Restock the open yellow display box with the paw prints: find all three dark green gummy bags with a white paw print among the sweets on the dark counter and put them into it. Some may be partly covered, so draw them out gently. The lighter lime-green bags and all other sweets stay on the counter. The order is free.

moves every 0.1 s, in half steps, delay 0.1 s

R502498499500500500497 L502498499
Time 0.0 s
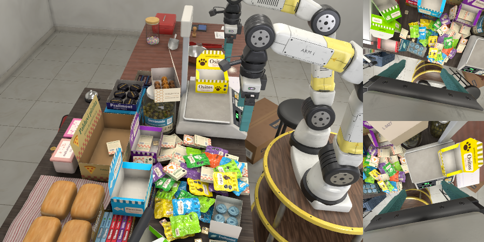C539 R555662562500600500510500599110e639611541 L551650439500600500510500599110e634610432

R499508494498500501500
R496522484497498502490
R488540470492498502500 L504500500
R480560456488498502493
R474574446486496503500
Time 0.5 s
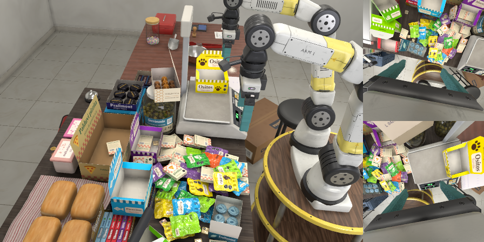C539 R552671555499600494509506599093e639611541 L551650439500600500510500599110e634610432

R472580442484496504492
R471582441484496504500
R471582441484496504493
R471580441482496505500
R470580443482496505492
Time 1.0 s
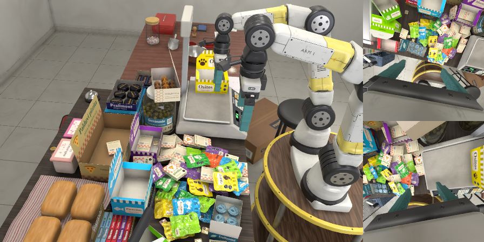C539 R544694539496598479505521598078e632613541 L551650439501600500510500599110e634610432

R470580443483496507500
R471582441485496506493
R472582442485496506500
R470580443482496505492
R470580443482496505500
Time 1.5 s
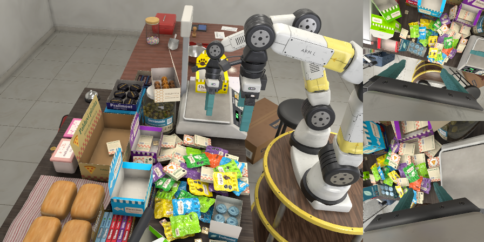C539 R535717523493593464499536593055e620617543 L551650439500600500510500599110e634610432

R472580442483496507494
R472578442485498506500
R472574447485498506497
R477560455488498507500
R485542469491498505500
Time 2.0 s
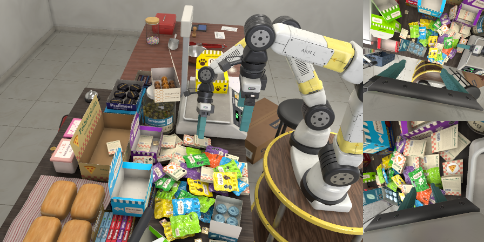C539 R527737509490587452495548588046e605626545 L551650439500600500510500599110e635610432

R492522482495498503500
R499508494
R502500499
hold
hold
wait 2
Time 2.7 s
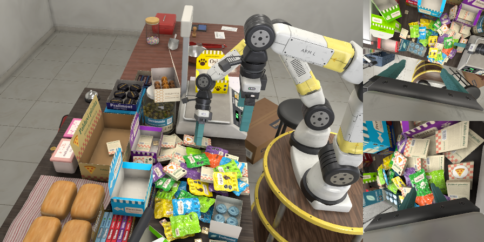C539 R526741506490586450494550586046e602628546 L551650439501600500510500599110e634610432

R504498500
hold
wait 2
R500508496
R498520488
R496536477
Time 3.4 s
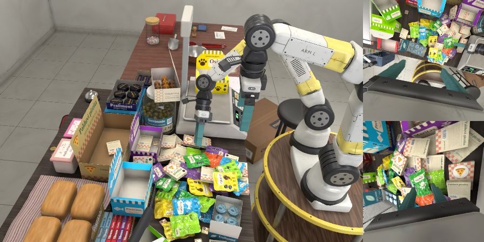C539 R526743505490586450494550586046e601628546 L551650439501600500510500599110e634610432

R495546471
R495548471
R497542474
R498532480
R499522487
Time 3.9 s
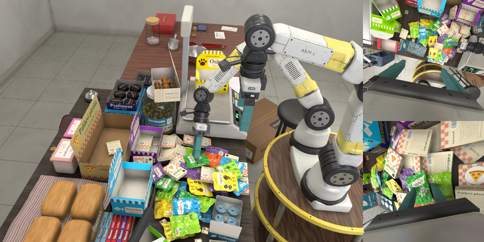C539 R524755498490586450494550586046e593634545 L551650439500600500510500599110e635610432

R501510493
hold
hold
R502500499498500501460
R502500499498500501460
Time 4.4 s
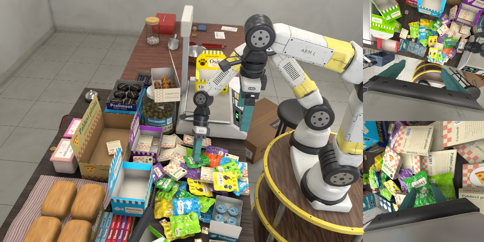C539 R524756497490586449493550586046e592635545 L551650439501600500510500599110e635610432

R503500501500502500460
R503498501500502500460
R503498501500500500500
hold
R500500500
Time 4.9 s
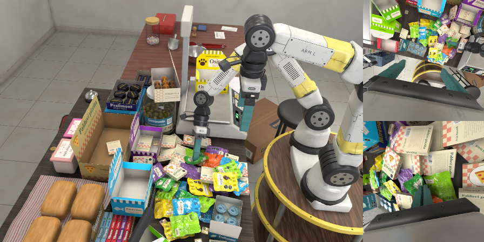C539 R524756497489586449494550586003e592635545 L551650439501600500510500599110e635610432

hold
hold
hold
hold
hold
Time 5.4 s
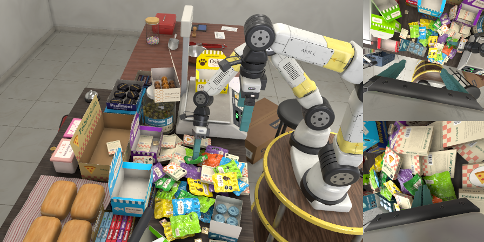C539 R524756497490586449494550586002e592635545 L551650439501600500510500599110e635610432

hold
hold
hold
hold
hold
hold
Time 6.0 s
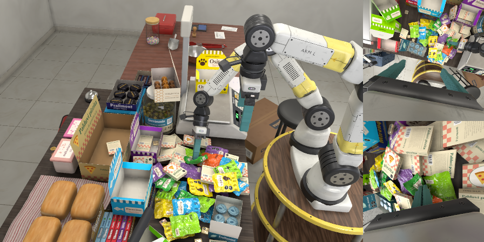C539 R524756497489586449494550586002e592635545 L551650439501600500510500599110e635610432

hold
R503484505
R503466510
R503450514503500501500
R504440516506498499500
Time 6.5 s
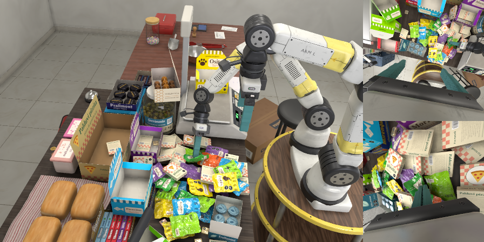C539 R524750499489586450494550587002e596632545 L551650439501600500510500599110e635610432

R510432517514500497500
R518428520524500493500
R524426519531500494500
R523428517533500493500
R523430517533500493500
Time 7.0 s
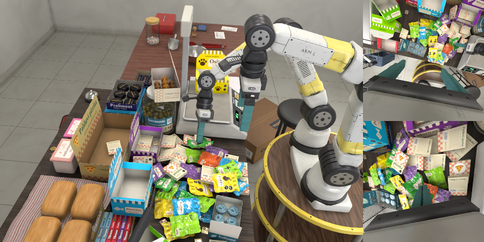C539 R528731504493595470496530595002e608621534 L551650439501600500510500599110e634610432

R526430518535500492500
R525432516533500493500
R522438515528498493500
R519452513522498494500
R512468509516500496500
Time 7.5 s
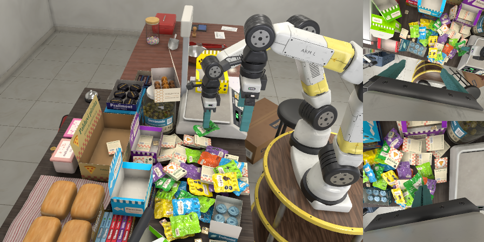C539 R534714508499600496496504600002e616617527 L551650439501600500510500599110e634610432

R506482503
hold
hold
R503500501
hold
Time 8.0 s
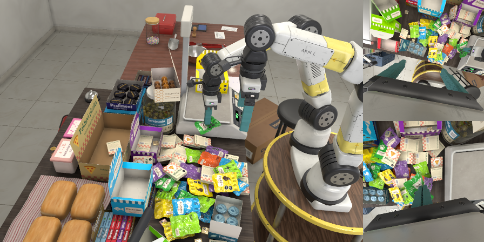C539 R534712509500600500496500600002e616616526 L551650439501600500510500599110e634610432

hold
hold
R505494518503502501500
R507488537503504501500
R512480562503506501500
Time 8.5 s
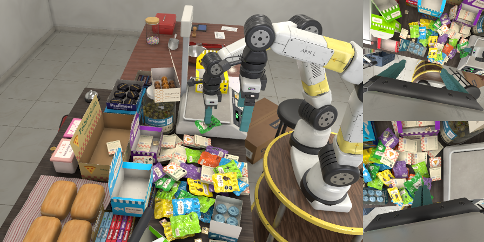C539 R535711512500600501498499600002e618616527 L551650439501600500510500599110e634610432

R515476583504508500500
R518472598505510502500
R517470600505510502500
R517470600505510502500
R517470600507510501500
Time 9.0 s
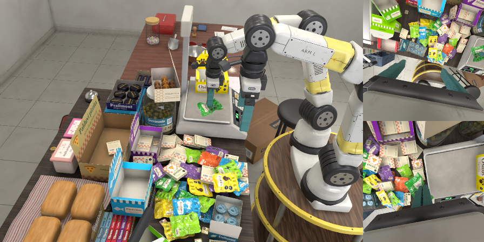C539 R539704538499600505506495600002e625614534 L551650439501600500510500599110e634610432

R518470602507510501500
R518472602505510502500
R516476601505510502500
R516482601505508502500
R515490604505508502500
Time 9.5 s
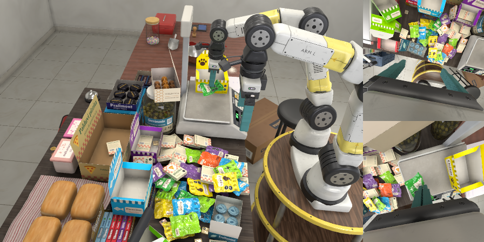C539 R543697569498599510516490598002e628613539 L551650439501600500510500599110e634610432

R513496605505506502500
R512500603503506501500
R512502603503506501500
R513502605504504503500
R512502603504504503500
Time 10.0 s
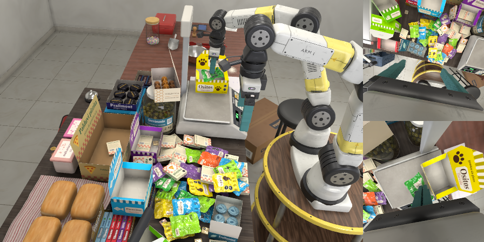C539 R546698597498599513521488597002e624616546 L551650439500600500510500599110e634610432

R511512597505506502500
R511528585508504502500
R507554553511502503500
R505572520514502504500
R503574501513500502500
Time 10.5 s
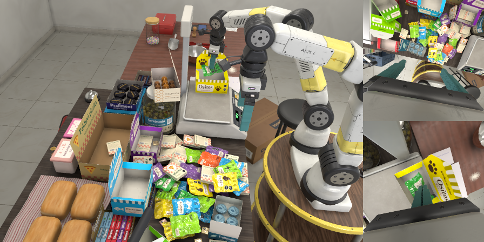C539 R547709613497598520524481595002e619619550 L551650439501600500510500599110e634610432

R503564496509500500500
R503556496505500497500
R503552496503500498500
R503546498
R502536499502500499524
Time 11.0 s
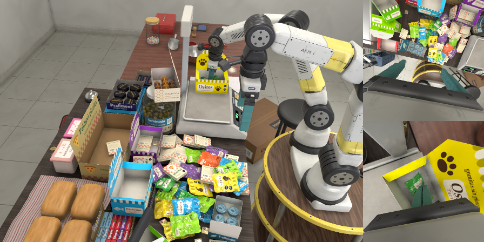C539 R547725613498597525524476594002e615621550 L551650439501600500510500599110e634610432

R502518499
hold
hold
hold
hold
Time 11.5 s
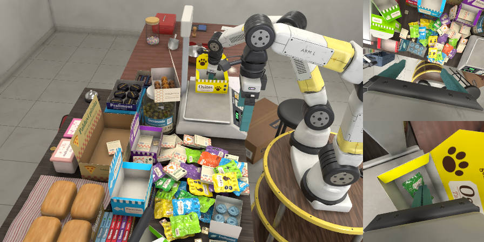C539 R547727613498597526524476594011e614622550 L551650439501600500510500599110e634610432

hold
hold
hold
R502500499
hold
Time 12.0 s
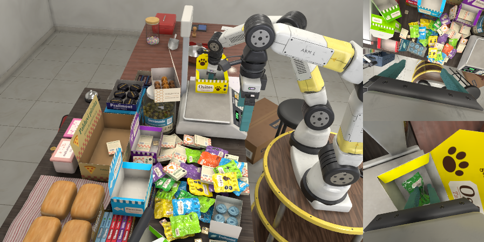C539 R547727613498597526524476594026e614622550 L551650439501600500510500599110e634610432

hold
hold
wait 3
R502480495 L503498496
R503460489 L501498493
R504434482 L502498487
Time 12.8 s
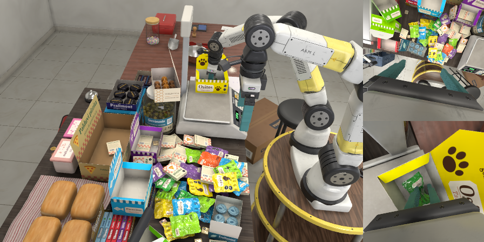C539 R547725612498597526524476594026e615621549 L551650439501600500510500599110e634610431

R502414476 L502498483
R502410462497500499500 L502498478
R499420445495498498503 L500498475
R493452422490496499500 L498498471
R488486401486494499504 L498496469
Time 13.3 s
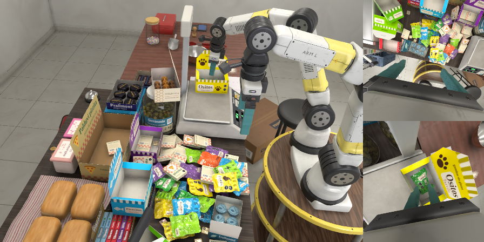C539 R547704601498597523523478595026e624616545 L551650434501600500510500599110e634610431

R488504392485492497500 L499496466
R487506391485492497500 L499496466
R487508391483492498500 L498496464
R487508391483492498503 L498496464
R488506392484492500500 L500498463
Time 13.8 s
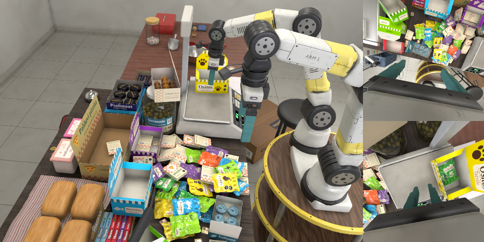C539 R543705572499600509515492598033e625615541 L550649425501600500510500599110e632611430

R488508392484492500500 L500498463
R485510391484492500500 L498496464
R483514392484494500503 L498496464
R481516396487494501500e476504477 L498496467
R479520397487496501500 L499496470
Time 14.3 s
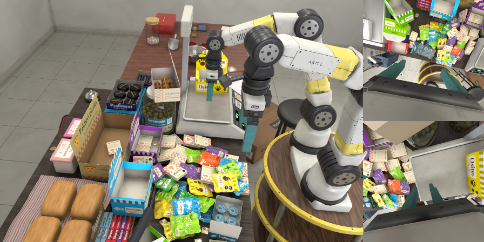C539 R538709543499600495509505599036e622615536 L549648415501600500510500599110e629611429

R475524399487496501500 L500498472
R473528403489496501500 L501498477
R469532405489498501500 L501498481
R469536405489498501500 L500496484
R468536406491498500500 L501496490
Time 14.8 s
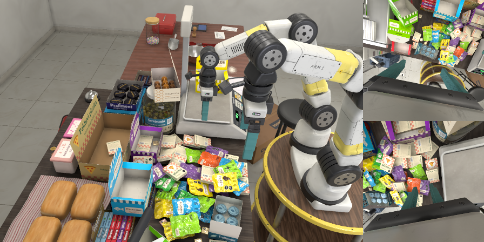C539 R530716515500599484506516599036e612619530 L548648408501600500510500599110e627612428

R468534406491498500500 L503498494
R470534407489498501500
R469536407490498503500
R468536406492498502500
R468534406491500500500
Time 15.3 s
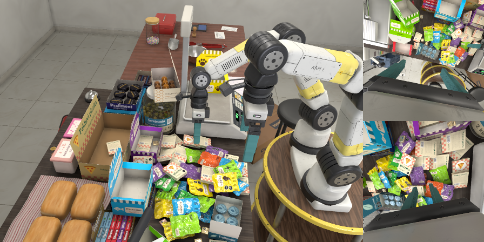C539 R521727489500597477503523597036e599626521 L548648407501600500510500599110e627612427

R469534405489500501500
R470536409490498503500
R471534411490498503500
R472530417491498500500
R478524437494500501500
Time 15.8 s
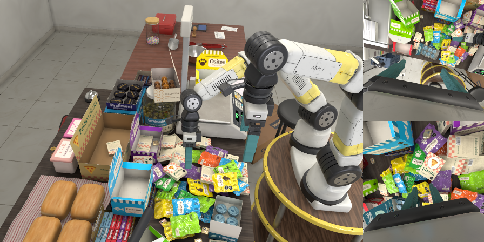C539 R512737464500595469502531595036e587637511 L548648407501600500510500599110e627612427

R486516455494500501500
R493506479
hold
hold
hold
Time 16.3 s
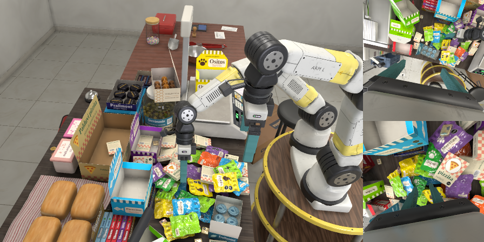C539 R509740455500594466502534594036e585640509 L548648407501600500510500599110e627612427

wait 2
L505498504
R505496504
L505496504
hold
R501500502 L504498503
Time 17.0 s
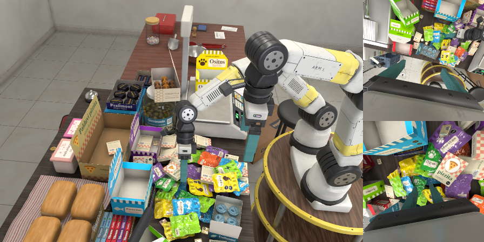C539 R510740456500594466502534594036e585640509 L548648407501600500510500599110e627612428

hold
R502504499
R503516496
R503532489
R502548483
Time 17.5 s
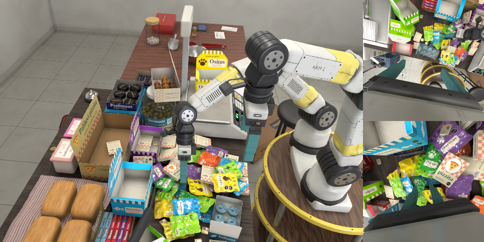C539 R509742455500594466502534594036e583642508 L548648407501600500510500599110e628612428

R503556480501498502500
R502552483
R504542486
R503530489
R502518495
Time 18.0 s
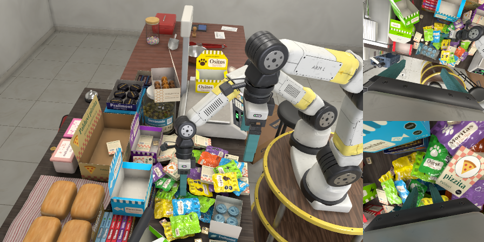C539 R509756450500594466501534594036e579648505 L548648407501600500510500599110e628612428

R502506499
hold
R503498501500500500490
R503498501500500500490
R501500502500500500490
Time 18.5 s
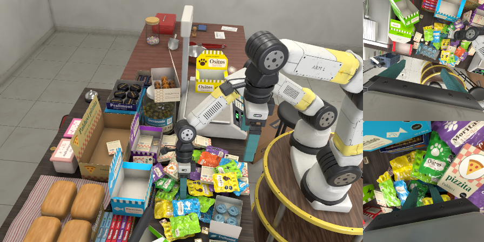C539 R509758449500594466501534594036e579648504 L548648407501600500510500599110e628612428

hold
R503498501498500501490
R503498501498500501490
R502498503500500500490
R502498503500502500492
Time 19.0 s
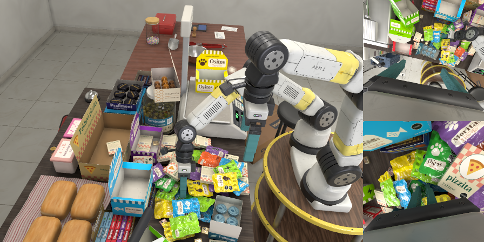C539 R509758449500594466501534594011e579648505 L548648407501600500510500599110e628612428

R503498501500502500489
R503498501500500500500
hold
hold
hold
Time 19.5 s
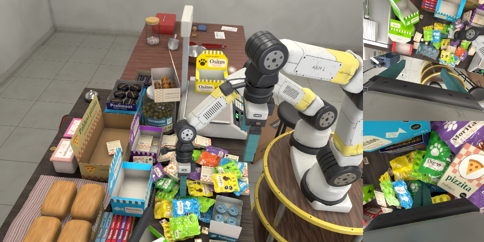C539 R509758449499594466501534594002e579648505 L548648407501600500510500599110e628612428

hold
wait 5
R498484501
R497470502
R497460504
R497458506
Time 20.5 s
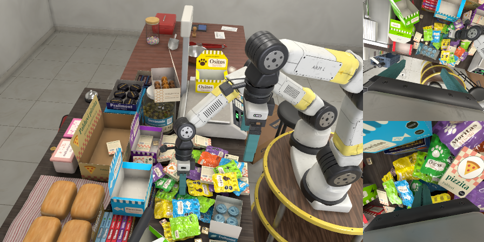C539 R509753449499594466501534594002e580647505 L548648407501600500510500599110e628612428

R495458516504498500500
R495460524510494501500
R497462527512492500500
R499462531514492501500
R504456532514490501500
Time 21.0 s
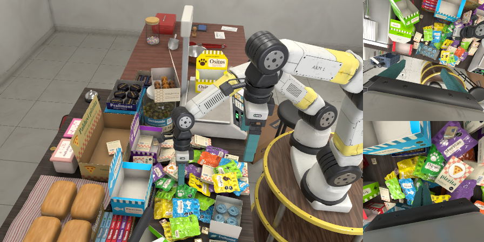C539 R507741456501597475495525597002e583643504 L548648407501600500510500599110e628612428

R508448530516490500500
R512436530519490501500
R516422528520492503500
R517414527522496502500
R518414524522500502500
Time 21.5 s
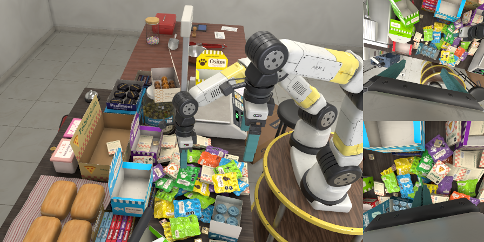C539 R510724463501600490489510599002e590637502 L548648407501600500510500599110e628612428

R515430519517500502500
R514448513512500500500
R507474508
R504492503503500501500
hold
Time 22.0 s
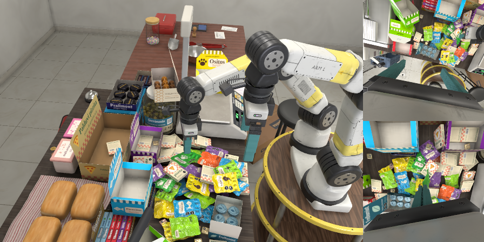C539 R512713465500600500489500599002e593634500 L548648407501600500510500599110e628612428

hold
hold
hold
hold
hold
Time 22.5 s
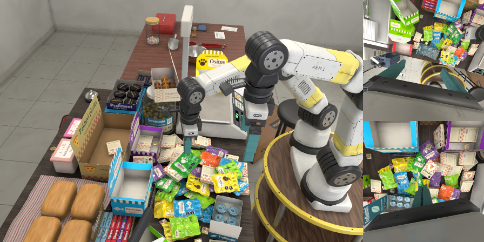C539 R512713465500600500489500599002e593634500 L548648407501600500510500599110e628612428

hold
hold
hold
hold
hold
